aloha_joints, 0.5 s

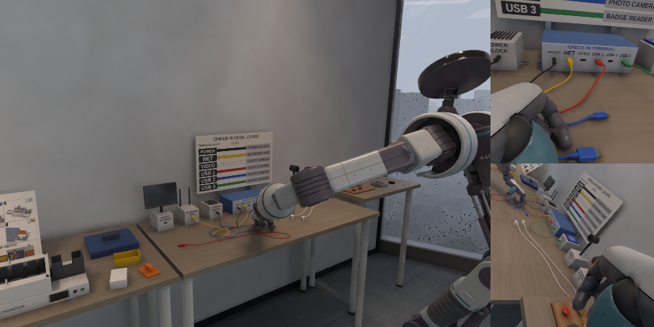R joints 61 95 -42 107 127 -49 -54, 593 -492 1087, 16 11 -98, 60 78 18, 9, tips 24 37 133, 26 80 135, 8 54 93. L joints 71 71 -76 91 100 -17 22, 721 418 805, 8 -58 -81, -99 -15 1, 9, tips 24 -37 133, 26 -79 135, 9 -54 93. Torso joints 481. Base. Camera -479 1378 1425, 81 -55 -18, -56 -83 0
[1.241, 1.247, -1.323, 1.584, 1.737, -0.299, 0.387, 0.08, 0.024, -0.037, 0.133, 0.026, -0.079, 0.135, 0.009, -0.054, 0.093, 1.071, 1.656, -0.731, 1.869, 2.214, -0.863, -0.939, 0.08, 0.024, 0.037, 0.133, 0.026, 0.080, 0.135, 0.008, 0.054, 0.093, 0.481, 0.000, 0.000, 0.000]

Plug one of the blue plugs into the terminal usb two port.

[1.227, 1.236, -1.318, 1.568, 1.752, -0.293, 0.364, 0.08, 0.024, -0.037, 0.133, 0.027, -0.079, 0.135, 0.009, -0.054, 0.093, 1.071, 1.654, -0.730, 1.868, 2.212, -0.864, -0.938, 0.08, 0.024, 0.037, 0.133, 0.026, 0.080, 0.135, 0.008, 0.054, 0.093, 0.481, 0.000, 0.000, 0.000]
